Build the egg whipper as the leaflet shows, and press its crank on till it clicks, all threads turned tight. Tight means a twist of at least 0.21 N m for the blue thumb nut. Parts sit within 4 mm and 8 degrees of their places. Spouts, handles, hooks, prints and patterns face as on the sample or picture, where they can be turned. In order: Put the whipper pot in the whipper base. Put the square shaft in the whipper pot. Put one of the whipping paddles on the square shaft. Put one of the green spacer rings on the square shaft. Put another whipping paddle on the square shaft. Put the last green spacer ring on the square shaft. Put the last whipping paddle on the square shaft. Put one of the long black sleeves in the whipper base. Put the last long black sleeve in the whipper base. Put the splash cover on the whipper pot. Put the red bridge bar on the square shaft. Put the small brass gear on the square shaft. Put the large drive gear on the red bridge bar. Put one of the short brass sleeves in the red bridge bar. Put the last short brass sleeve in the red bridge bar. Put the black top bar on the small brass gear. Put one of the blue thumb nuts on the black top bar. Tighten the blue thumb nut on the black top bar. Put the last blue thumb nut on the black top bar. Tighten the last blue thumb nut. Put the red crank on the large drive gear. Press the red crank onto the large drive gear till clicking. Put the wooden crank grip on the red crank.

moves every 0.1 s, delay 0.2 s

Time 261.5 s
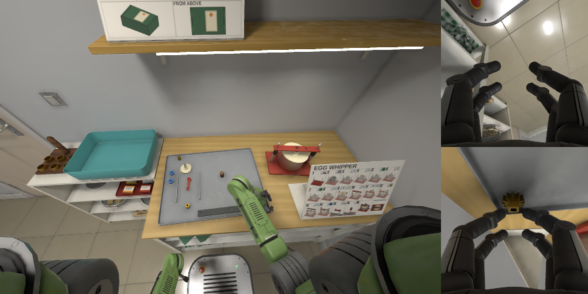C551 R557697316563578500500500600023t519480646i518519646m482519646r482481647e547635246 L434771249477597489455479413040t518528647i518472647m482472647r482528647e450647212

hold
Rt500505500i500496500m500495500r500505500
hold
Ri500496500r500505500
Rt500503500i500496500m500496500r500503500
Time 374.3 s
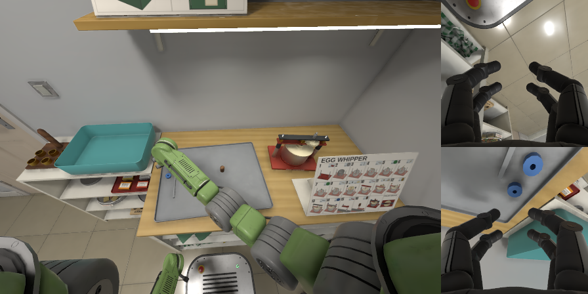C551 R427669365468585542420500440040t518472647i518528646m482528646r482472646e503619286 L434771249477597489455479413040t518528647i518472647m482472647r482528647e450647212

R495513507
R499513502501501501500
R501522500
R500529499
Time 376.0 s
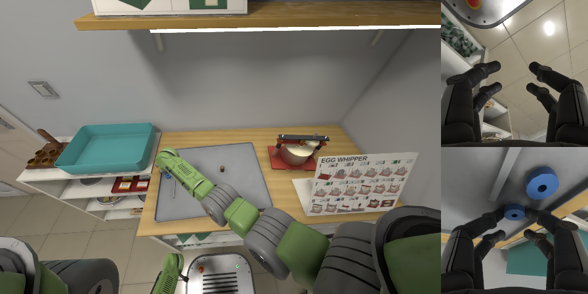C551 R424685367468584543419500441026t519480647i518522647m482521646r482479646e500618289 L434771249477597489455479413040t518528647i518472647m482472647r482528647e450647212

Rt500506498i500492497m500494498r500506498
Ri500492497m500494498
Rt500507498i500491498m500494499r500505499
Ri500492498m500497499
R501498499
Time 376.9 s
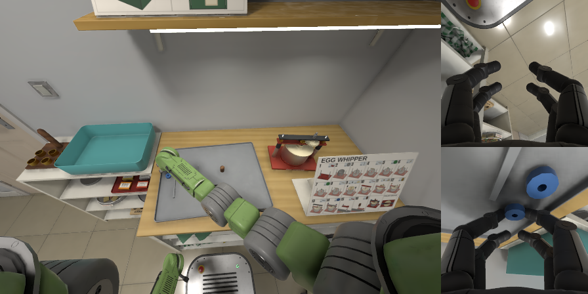C551 R424683367468584543419500441024t519481646i518521646m482513644r482486644e501618288 L434771249477597489455479413040t518528647i518472647m482472647r482528647e450647212

R501497499
R501526499
R501513499
R501480500
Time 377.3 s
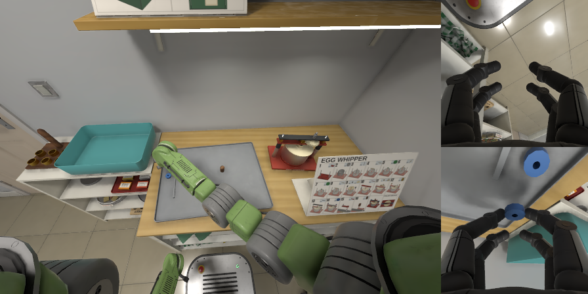C551 R424679367468584543420500441024t519481646i518521647m482515645r482484645e500618289 L434771249477597489455479413040t518528647i518472647m482472647r482528647e450647212

R501470499t500504499i500493498r500501500
R502478498i500494498r500499500
R501489499
R501496499
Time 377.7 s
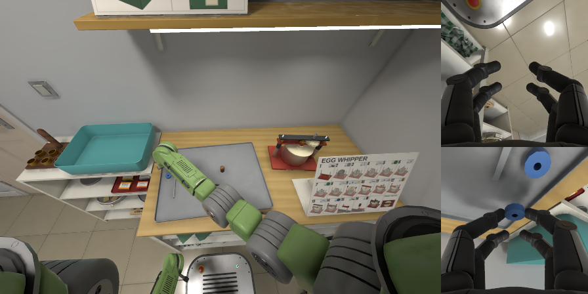C551 R424674367468584543419500441024t519481646i518521647m482515645r482484645e501617288 L434771249477597489455479413040t518528647i518472647m482472647r482528647e450647211

hold
hold
B500499500
B500490499
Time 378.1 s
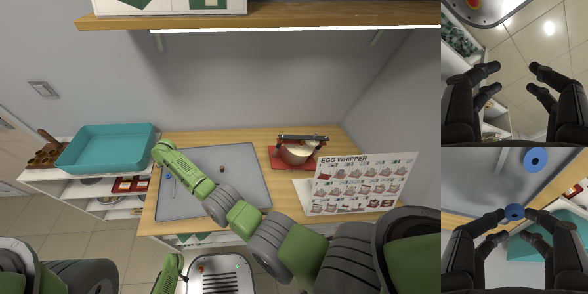C551 R424673367468584543419500441024t519481647i518521646m482515645r482483645e501617288 L434771249477597489455479413040t518528647i518472647m482472647r482528647e450647212

B500476499
B500465499
B500465498
B500477498
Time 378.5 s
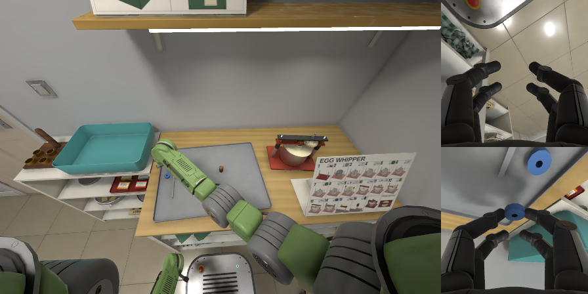C551 R426673368469585543419501441024t519481647i518521646m482515645r482483645e507617288 L436771249478597489455480413040t518528647i518472647m482472647r482528647e455647212

hold
hold
hold
R494500499
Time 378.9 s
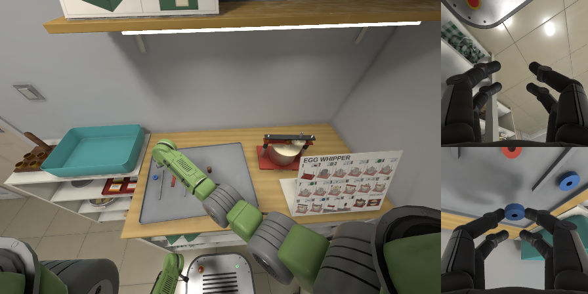C551 R422672367467584543420499441024t519481647i518521646m482515645r482483645e496617287 L430770249476596489455479413040t518528647i518472647m482472647r482528647e445647211

hold
hold
hold
hold
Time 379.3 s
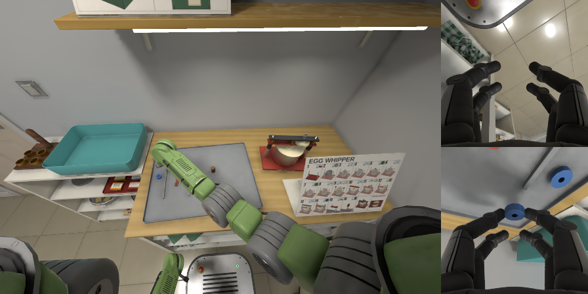C551 R425673368469584543419500441024t519481647i518521646m482515645r482483645e503617288 L435771249477597489455479413040t518528647i518472647m482472647r482528647e452647212

hold
hold
R510496500
R524492501
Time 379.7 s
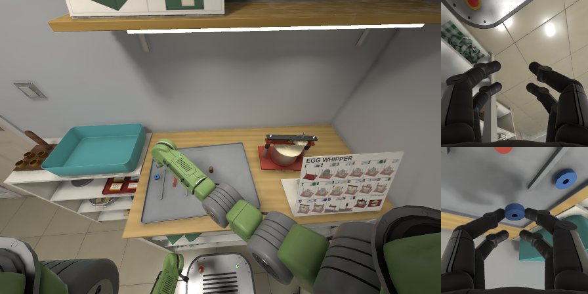C551 R424672367468584543420500441024t519481647i518521646m482515645r482483645e501617288 L434771249477597489455479413040t518528647i518472647m482472647r482528647e450647212

R540488502
R550485504
R554483504500501500500
R553483504i500493498m500499500r500502500
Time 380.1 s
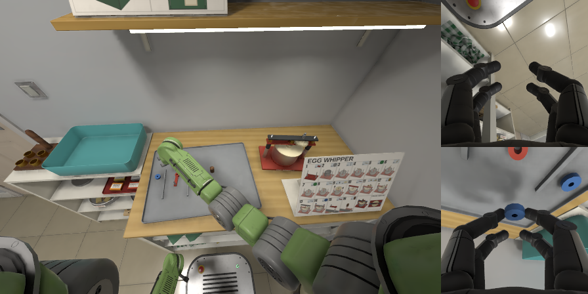C551 R436669368468584543420500441024t519481647i518521646m482515645r482483645e511623285 L434771249477597489455479413040t518528647i518472647m482472647r482528647e450647212

R553483504t500505498m500498499r500503499
R554483504500501499500t500506498i500491497m500497499r500504499
R555483504t500507498i500490497m500497499r500504499
R555483504499501500500
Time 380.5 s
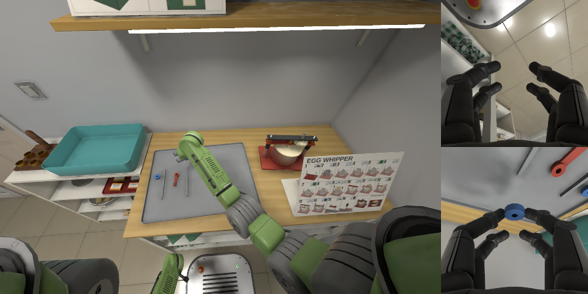C551 R457662370468584544419500441024t519481646i518521646m482514645r482484645e522627281 L434771249477597489455479413040t518528647i518472647m482472647r482528647e450647212

R555483504499502500500
R554483505
R554483504500502499500
R554483504
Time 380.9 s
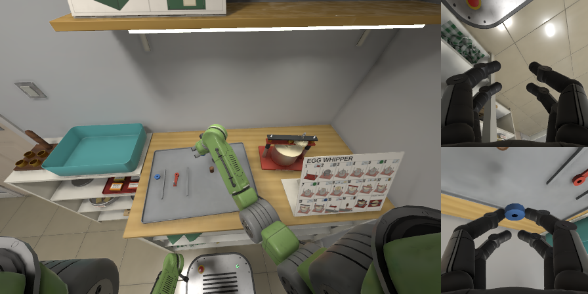C551 R479655372469584544418500443024t519481647i518521646m482512644r482487644e532628279 L434771249477597489455479413040t518528647i518472647m482472647r482528647e450647212

R554483504500502500500
R553483504500502500500
R553483504
R553483504500502499500
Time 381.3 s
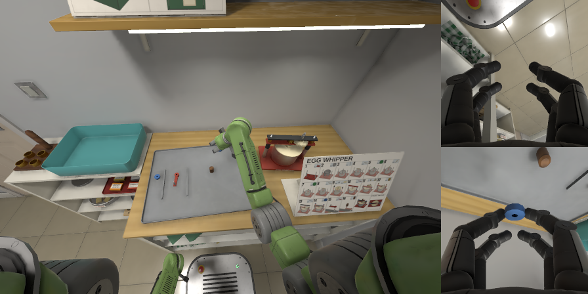C551 R502648374470584545417500445024t519481647i518521646m482512644r482488644e539627278 L434771249477597489455479413040t518528647i518472647m482472647r482528647e450647212

R554484504t500504499i500493498m500502501r500497501
R554483504499502500500t500505499i500492498m500501501r500498501
R553482504500502500500t500504499i500494499m500503501r500497501e517493509
R553483503500503499500e518493510
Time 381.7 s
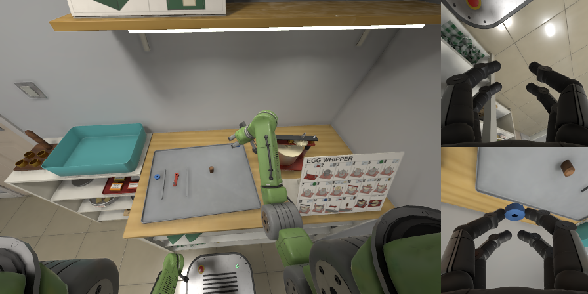C551 R524642376471584545416500446024t519481647i518521646m482512644r482487644e546624281 L434771249477597489455479413040t518528647i518472647m482472647r482528647e450647212

R553483503
R552483503500502500500
R552483504500502500500i500494498r500499500
R553483504t500504499m500501500r500498500
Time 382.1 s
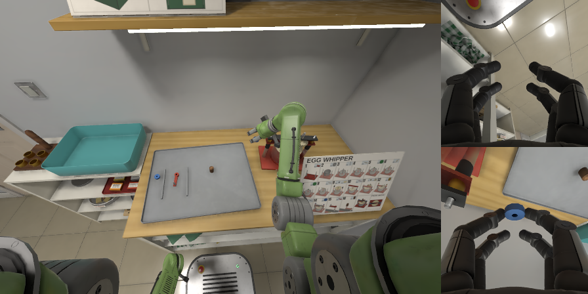C551 R546635378473584546414500449024t519481647i518521647m482515645r482485645e554620284 L433771249477597489455479413040t518528647i518472647m482472647r482528647e450647211

R553482503500502499500
R553483503m500499500r500499500
R552483503m500499500r500501500
R552483503500501500500
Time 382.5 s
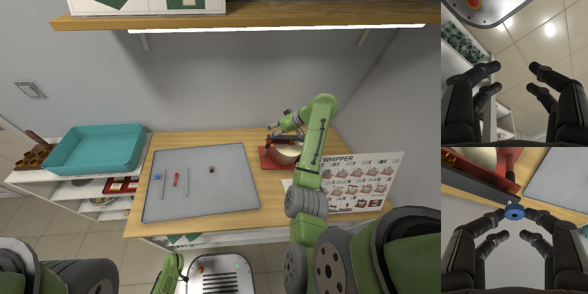C551 R568628380474585546413500451024t519481647i518521647m482515645r482483645e564613289 L433770249477597489455479413040t518528647i518472647m482472647r482528647e450647211

R553484503
R553485504
R554489504501501499500
R553495503501502499500
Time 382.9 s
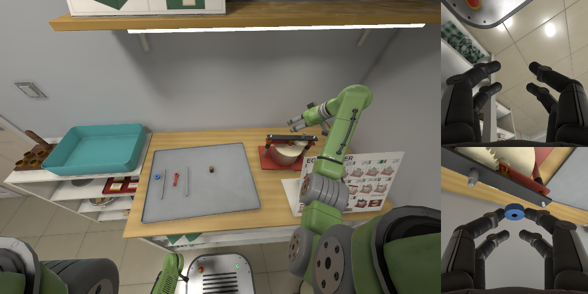C551 R590621382473585546413499451024t519481647i518521647m482514645r482484645e576604295 L433770249477597489455479413040t518528647i518472647m482472647r482528647e450647211

R546507502
R537517502
R522521501
R508518500
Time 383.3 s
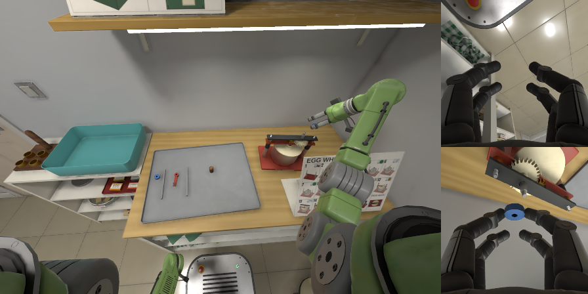C551 R611622384474584547412499452024t519481647i518521647m482514645r482484645e586599297 L433770249477597489455479413040t518528647i518472647m482472647r482528647e449647211

R499511499
R498504499
hold
hold
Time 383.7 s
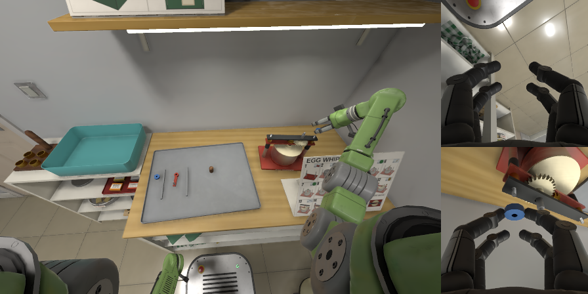C551 R615628384475584547412500453024t519481647i518521647m482514645r482484645e587602297 L433770249477597489455479413040t518528647i518472647m482472647r482528647e449647211

hold
hold
R497499498
hold
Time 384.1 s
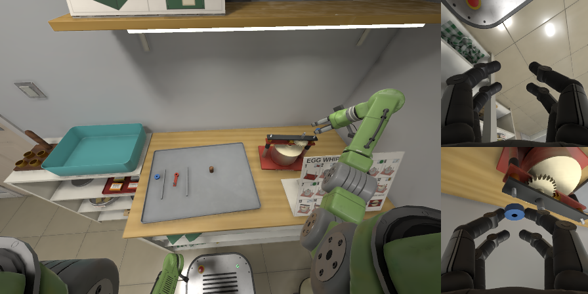C551 R615628384475584547412500453024t519481647i518521647m482514645r482484645e587602297 L433770249477597489455479413040t518528647i518472647m482472647r482528647e449647211

R497498498
hold
hold
hold
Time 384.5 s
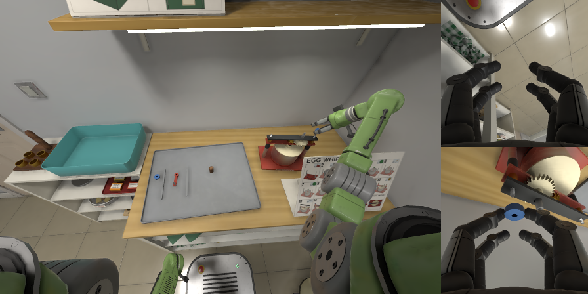C551 R615628384475584547412500453024t519481647i518521647m482514645r482484645e587602297 L433770249477597489455479413040t518528647i518472647m482472647r482528647e449647211

R500501499
R500503500
R500507500
R500510500499501500500
R500511499
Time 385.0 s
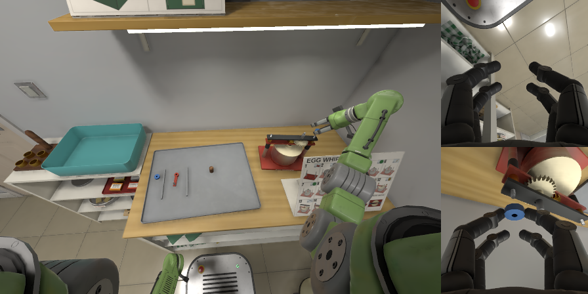C551 R615630385475584547412500453024t519481647i518521647m482514645r482484645e587603297 L433770249477597489455479413040t518528647i518472647m482472647r482528647e449647211

R500508499500500500500
hold
R499500499
hold
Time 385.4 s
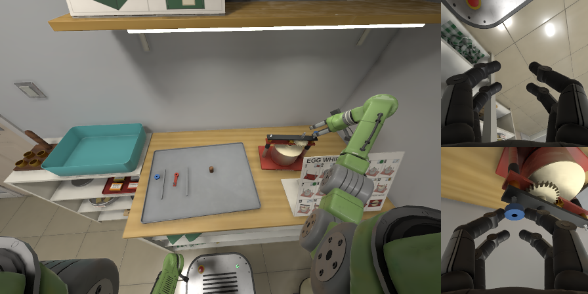C551 R615634385475585547412499453024t519481647i518521647m482514645r482484645e587604297 L433770249477597489455479413040t518528647i518472647m482472647r482528647e449647211

hold
R499500499
R499502499
R499502498
R499501498
hold
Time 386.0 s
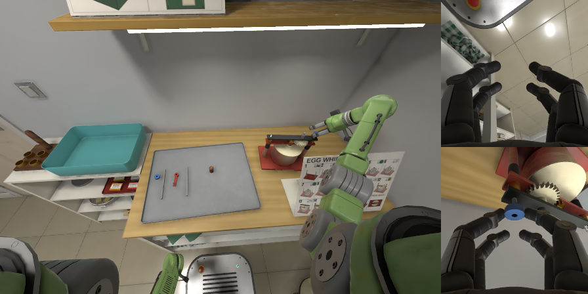C551 R615635385475585547412499453024t519481647i518521647m482514645r482484645e587605297 L433770249477597489455479413040t518528647i518472647m482472647r482528647e449647211

R498498499
R498500499
R499503499
hold
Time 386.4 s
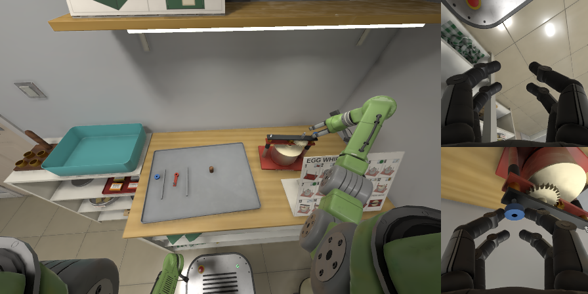C551 R615635385475585547412500453024t519481647i518521647m482514645r482484645e586605297 L433770249477597489455479413040t518528647i518472647m482472647r482528647e449647211

hold
hold
R499502498
R499504499
R499501499
